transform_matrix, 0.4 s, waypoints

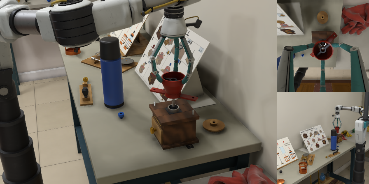R 503 -451 231, 0 0 -100, -65 -76 0, 70, tips 0 -40 199, 35 21 199, -37 22 199. Base. Camera -61 -1370 733, 38 80 -46, 89 -45 -4
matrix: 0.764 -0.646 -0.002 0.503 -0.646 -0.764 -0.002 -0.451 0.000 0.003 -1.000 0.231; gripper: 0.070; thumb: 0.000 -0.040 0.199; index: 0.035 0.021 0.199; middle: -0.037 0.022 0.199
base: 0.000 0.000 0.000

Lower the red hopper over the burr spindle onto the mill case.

matrix: 0.772 -0.635 -0.010 0.503 -0.635 -0.772 -0.005 -0.450 -0.005 0.010 -1.000 0.205; gripper: 0.056; thumb: 0.000 -0.012 0.193; index: 0.001 0.000 0.189; middle: -0.002 -0.003 0.188
